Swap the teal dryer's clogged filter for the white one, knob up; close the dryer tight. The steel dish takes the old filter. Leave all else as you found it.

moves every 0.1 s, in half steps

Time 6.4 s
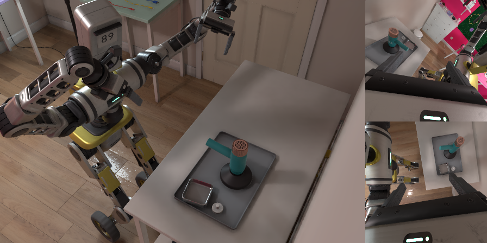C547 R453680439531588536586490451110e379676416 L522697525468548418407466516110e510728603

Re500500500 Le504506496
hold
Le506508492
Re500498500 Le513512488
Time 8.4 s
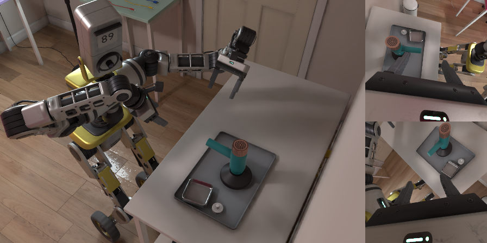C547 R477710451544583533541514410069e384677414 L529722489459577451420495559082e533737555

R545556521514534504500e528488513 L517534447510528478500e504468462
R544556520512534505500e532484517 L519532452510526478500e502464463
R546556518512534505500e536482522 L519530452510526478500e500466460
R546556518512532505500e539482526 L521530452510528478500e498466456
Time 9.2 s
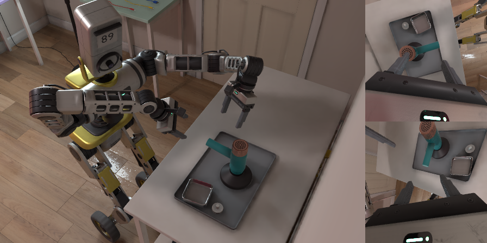C547 R497735459553581524492534406069e401670425 L538735467473594479451505587082e531723535

R544556520512534505500 L522526456511528477500e483468445
R546556518512534505500 L522528456511528477500e480466451
R544558517512534505500 L522528456510528478500e477468453
R541558517512534505500 L521530460510528478500e477476456
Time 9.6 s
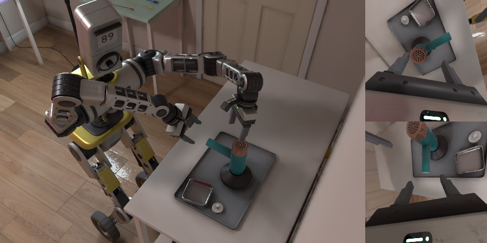C547 R508749464555582517464542416069e415669437 L543741457487599493474503597082e527716524

R540558515514532504500 L517536468510526478500e482486468
R535550509511528504500 L513538478507522481500e491490481
R524538506507520502500 L509530486505518485500
R514522504504512502500 L505518493503512492500
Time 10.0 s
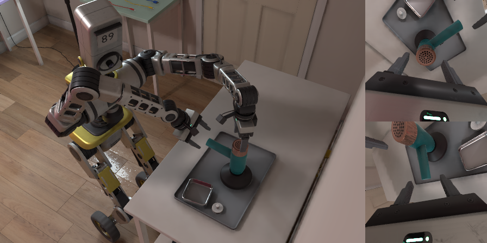C547 R514758466556582513449546428069e425671446 L546748453499600500490500599082e524714519

R506510500 L502510496
R501502499500502500500
hold
hold
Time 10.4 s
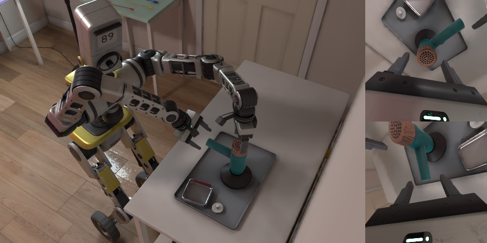C547 R514759465556582513448547429069e427671447 L546749452500600500491500600082e524714518

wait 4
R511512504 L503512503
R522524507 L505526506501500499500
R531536510500498500500 L507540505
R533544511 L504542502
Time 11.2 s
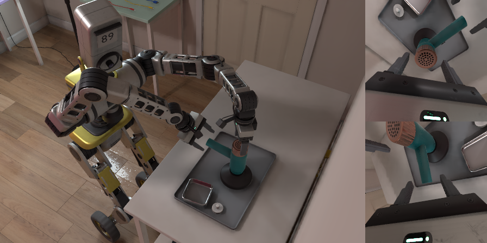C547 R518762467556582513448547429069e431675448 L546753453500600501490500600082e526717519

R534550508 L500538500
R534548508 L500530500
R528540507 L500518500
R520530504
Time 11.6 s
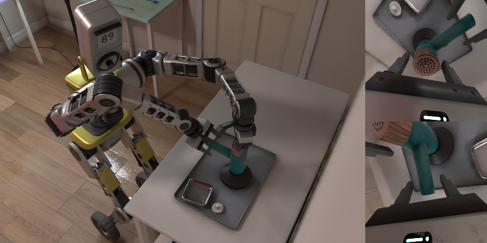C547 R525772468556582513448547428069e440682450 L547760453500600501490499600082e527720521

R510516502
hold
hold
R500500500500500500460 L500500500500500500464
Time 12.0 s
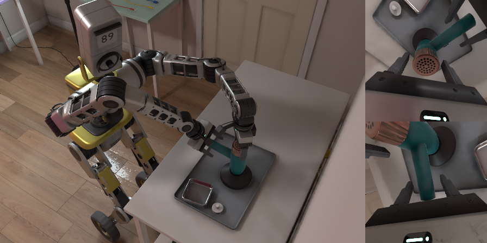C547 R527775469556582513448547428069e442684450 L547760453500600501490500600082e527720521

R500500500500500500460
R500500500500500500460
hold
hold
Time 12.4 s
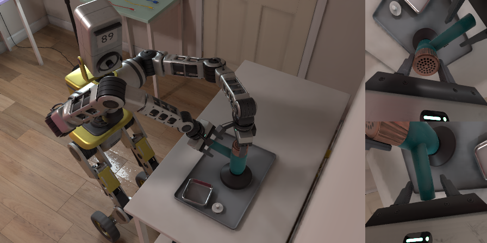C547 R527775469556582513448547428069e442684450 L547760453500600500490500600057e527720521

hold
R500500500500500500482
hold
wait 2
L500500500500480500500
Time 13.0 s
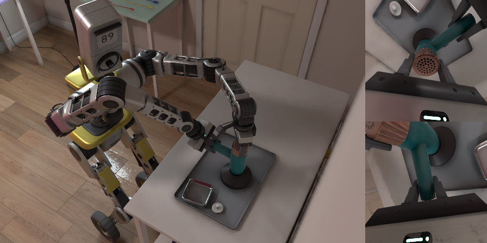C547 R527775469556582513448547428034e442684450 L547760453500600500490500600057e527720521

L500498500500456500500
L500498500499426499500
L500498500499402499500
L500498500499390499500
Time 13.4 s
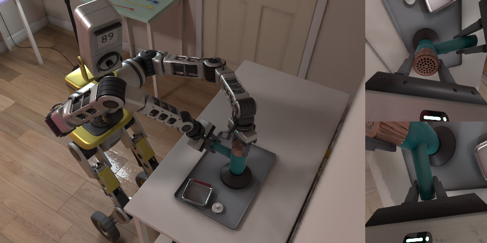C547 R527775469556582513449547428034e442684450 L547760453500600500444500583057e527720521

L500498500499386499500
L500498500499386499500
L500498500499388499500
L500498500501388499500
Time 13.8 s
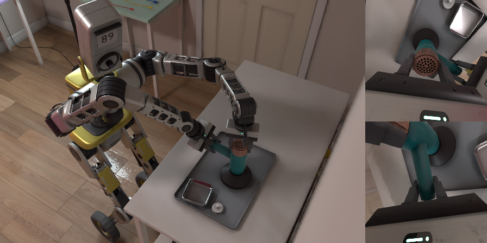C547 R527775469556582513449547428034e442684450 L547760453500600500401500514057e527720521

L500498500501388499500
L500498500500388497500
R500500500 L500498500500388497500
L500498500501386499500e497488503
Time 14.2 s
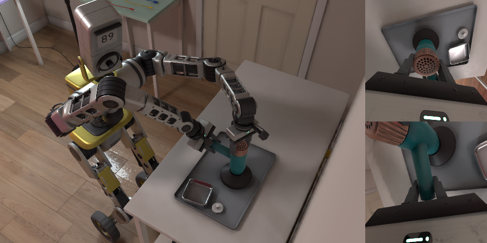C547 R527775469556582513449547428034e442684450 L547760453500600500422500437057e527720521

L500498500501386499500
L500498500501388499500
L500498500501388499500
L500498500501388499500
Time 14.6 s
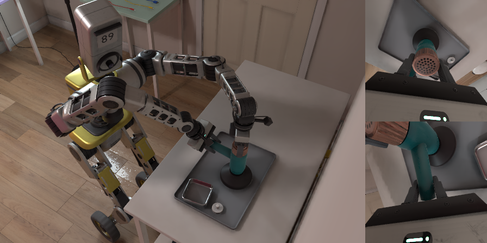C547 R527775469556582513449547428034e442684450 L547760453500600499495499400057e527718521

L499498501501388499500
L499500501501386499500
L499500501503386500500
L500498500501388501500
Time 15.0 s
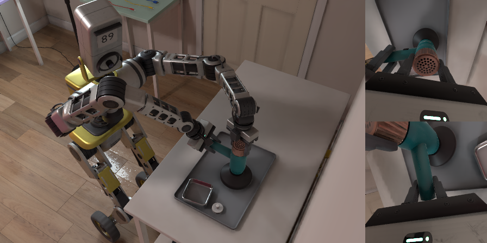C547 R527775469556582513449547428034e442684450 L547760453501600500570499429057e527718521

L500498500501392501500
L499498501500406500500
L499500501500428500511
L500500500501460501500
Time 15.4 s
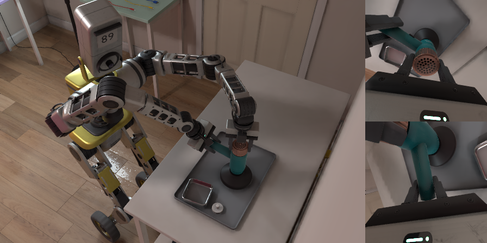C547 R527775469556582513449547428034e442684450 L547760453501600500599499489057e527717522

L500500500501486501500
hold
L500500500500504500500
L500500500500526500500
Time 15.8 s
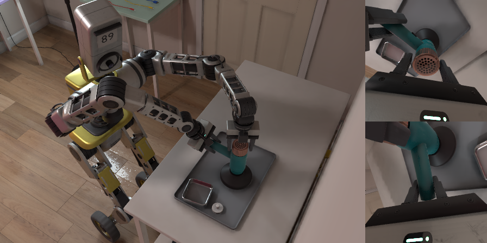C547 R527775469556582513449547428034e442684450 L547760453500600500600500494068e526717521

L500500500500554500500
L500500500500582500500
L500500500500600500500
L500500500500608500500
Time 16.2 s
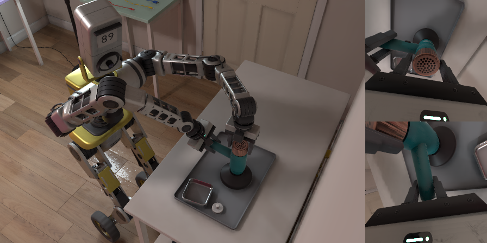C547 R527775469556582513449547428034e442684450 L547760453500600500582500443068e526718521

L500500500500610500500
L500500500500610500500
L500500500500612500500
L500500500500612500500
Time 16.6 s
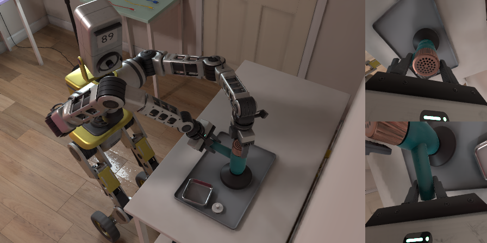C547 R527775469556582513449547428034e442684450 L547760453500600500515500401068e527718521

L500500500500610500500
L500500500500610500500
L500500500501610499500
L500500500501610499500
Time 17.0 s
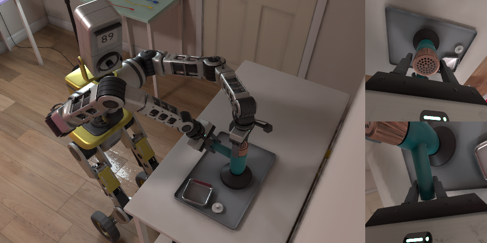C547 R527775469556582513449547428034e442684450 L547760453501600500438500421068e527719521

L500500500501610501500
L500500500501610501500
L500500500500612500500
L500500500500612500500
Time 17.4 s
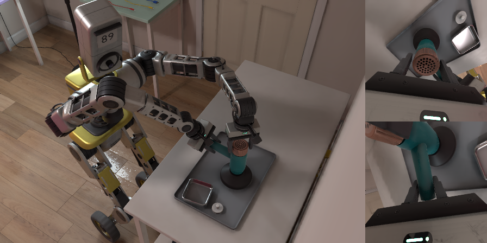C547 R527775469556582513449547428034e442684450 L547760453501600500400501491068e527719521

L500500500500610500500
L499500499501610501500
L500500500501610501500
L500500500500610500500
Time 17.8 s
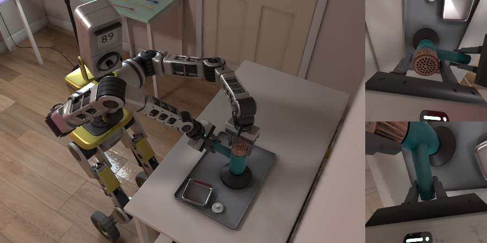C547 R527775469556582513449547428034e442684450 L547760453500600501425500567068e526719520

L500500500500610500500
L500500500501610501500
L500500500501612501500
L500500500500612500500
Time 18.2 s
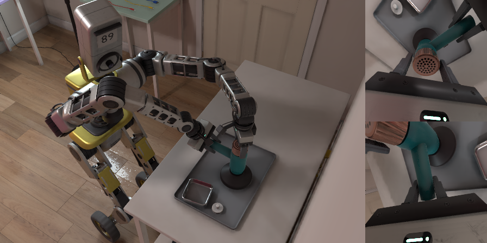C547 R527775469556582513449547428034e442684450 L547760453500600501498499600068e527720520

L500500500500608500500
L500500500501590501500
L500500500501570501500
L500500500500540500500
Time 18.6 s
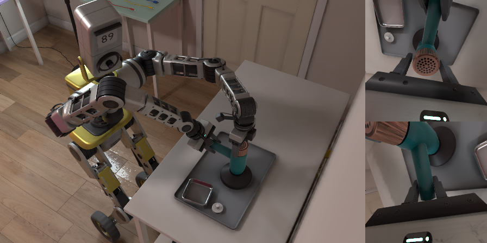C547 R527775469556582513449547428034e442684450 L547760453500600501556499583068e527720520

hold
hold
L500500500500500500478
hold
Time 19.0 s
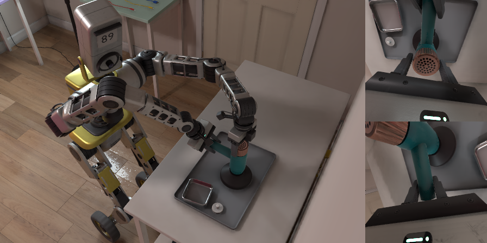C547 R527775469556582513449547428034e442684450 L547760453501600500565499576057e527720521

hold
hold
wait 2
L500498500500474500500
L500498500500446500500
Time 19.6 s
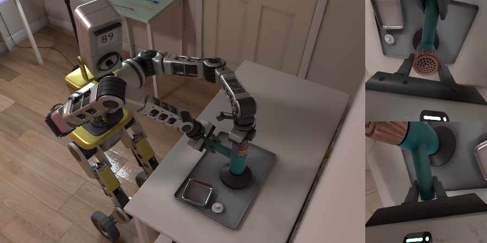C547 R527775469556582513449547428034e442684450 L547760453500600500555499583057e527720520

L500498500500422500500
L500498500500406500500
L500498500499398499500
L500498500499396499500
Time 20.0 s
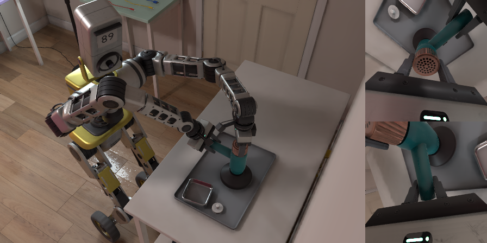C547 R527775469556582513449547428034e442684450 L547760453500600500489500599057e527720520

L500498500499394499500
L500496500499394499500
L500496500499396499500
L500496500499396499500
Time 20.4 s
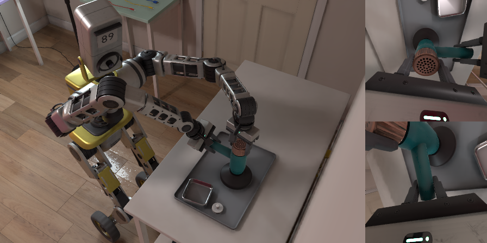C547 R527775469556582513449547428034e442684451 L547759453500600500429500571057e527720520

L500496500499396499500
L500496500500394497500e499490501
L500496500500394497500
L500496500500396497500
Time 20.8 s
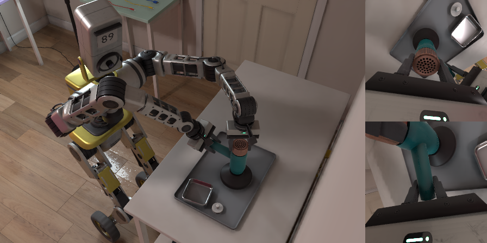C547 R527775469556582513449547428034e442684450 L547759453500600500400500491057e527719521

L500496500500396497500
L500496500501396499500
L500496500501396499500
L500496500501394499500
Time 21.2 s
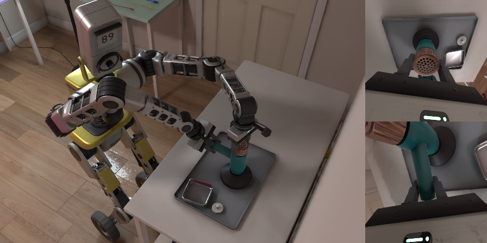C547 R527775469556582513449547428034e442684450 L547759453500600500434500424057e526719521

L499496501500394497500
L499496501501396499500
L501496501501396499500
L500496500501394499500
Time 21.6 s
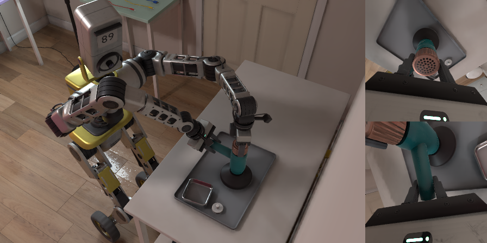C547 R527775469556582513449547428034e442684450 L547759453500600500496500400057e526718521

L500496500501394499500
L499496501501396499500
L499496501501396499500
L499496501500396500500
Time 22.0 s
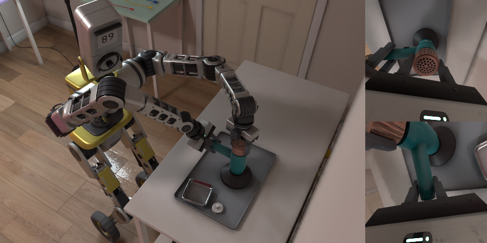C547 R527775469556582513449547428034e441684450 L547759453501600500574499433057e527718521

L500496500501402501500
L500496500501412501500
L499494501501432501500
L499498501500454500500
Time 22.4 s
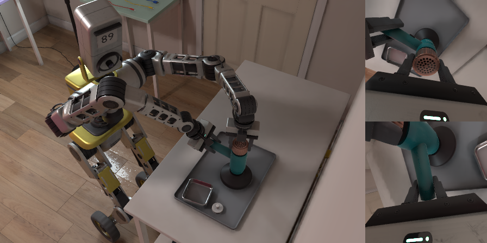C547 R527775469556582513449547428034e442684450 L547758453500600500599500484057e526717521

L500498500500476500500
hold
L500500500
hold
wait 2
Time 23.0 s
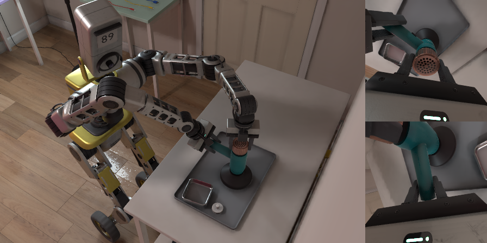C547 R527775469556582513449547428034e442684450 L547758453500600500600500491057e526717521

L500484500
R500500500500500500538 L501464501
L505446509499502496500
R499496499 L513444523496506490500
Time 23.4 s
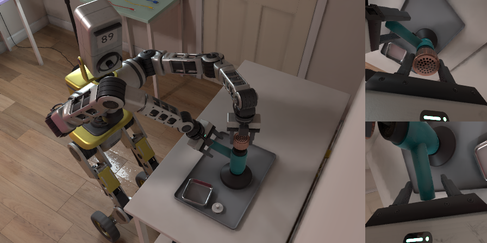C547 R527775469556582513449547428072e442684450 L547751454501600500600499490057e525714521

R490484498497498500500 L527464543491510481500
R483468496493494498500 L536488559490512474500
R479444492487488498500 L541502568489514470500e523498608
R478432487485482498500 L540502569488516471500e518504607
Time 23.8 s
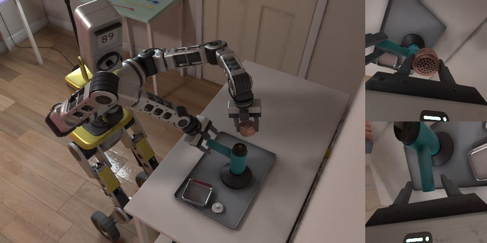C547 R523766467556582511454542422072e437679450 L555747467521597491595477481057e530712538

R494436484482478497500 L540502569488516471500
R515448481480476499460 L540502566489516470500
R532456479479474497460 L540502566489516470500
R538462477478474496472 L537500563489514472500
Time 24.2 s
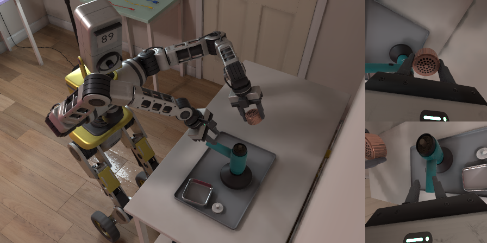C547 R527756463556582509470530409032e433677446 L564747481541589478585455473057e531716560

R541466477478474496500 L529500551491510478500
R544470474479476497500e520530471 L519500534495508486500
R547474472479476497500e524536473 L510500515
R547478472478476496500e525536483
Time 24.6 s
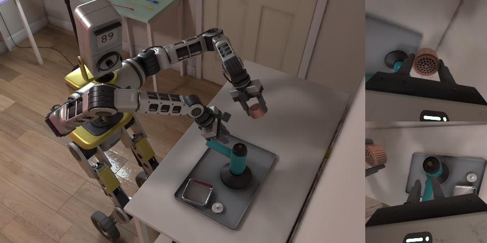C547 R535750458556583507486517402027e437683440 L567747487547584473579446471057e529719571

R548488476478474496500e529542488
R547496477479476497500e532548488 L500500500499500499500
R537504481485482498500 L500500500
R523506487489490496500
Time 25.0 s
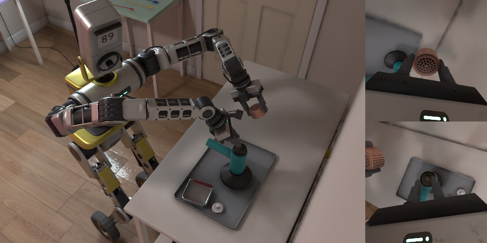C547 R545749453557582504504502400027e443692438 L567747487548584473579446471057e529719571

R512502495495494497500
R504500499
R500500500500500500500
R500500500
hold
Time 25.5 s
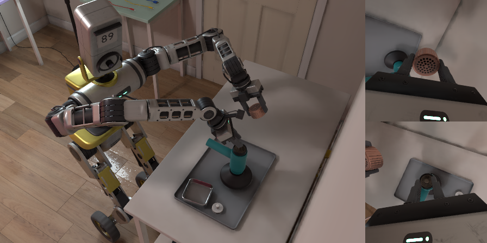C547 R546749453557582503506500400027e444693438 L567747487548584473579446471057e529719571

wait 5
R499500501
hold
R500500500
hold
R501504501
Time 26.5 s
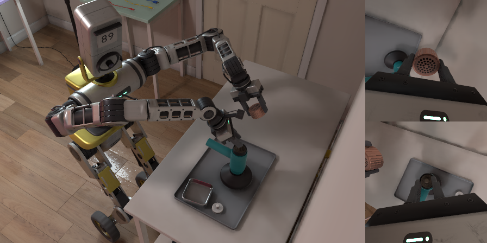C547 R546749453557582503506500400027e444693438 L567747487548584473579446471057e529719571

R507514502
R513528502e513526494
R514534504e516530494
R511530501
